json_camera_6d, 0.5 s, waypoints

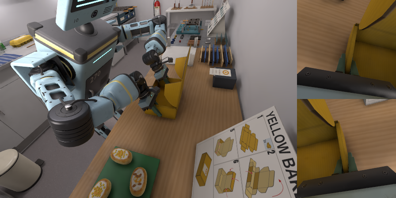R 57 69 678, 58 72 38, -33 64 -70, 11. L 137 -89 840, 61 69 39, -31 66 -68, 9. Base. Camera 533, -9 -74 -67
{"right": {"position": [0.057, 0.069, 0.678], "rotation": [0.742, -0.282, -0.608, -0.328, 0.637, -0.697], "gripper": 0.011}, "left": {"position": [0.137, -0.089, 0.840], "rotation": [0.732, -0.292, -0.615, -0.310, 0.662, -0.683], "gripper": 0.009}, "base": [0.000, 0.000, 0.000]}

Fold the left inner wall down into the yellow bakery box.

{"right": {"position": [0.060, 0.081, 0.685], "rotation": [0.730, -0.300, -0.614, -0.333, 0.629, -0.702], "gripper": 0.012}, "left": {"position": [0.141, -0.075, 0.854], "rotation": [0.727, -0.299, -0.618, -0.310, 0.661, -0.684], "gripper": 0.006}, "base": [-0.001, 0.000, 0.000]}
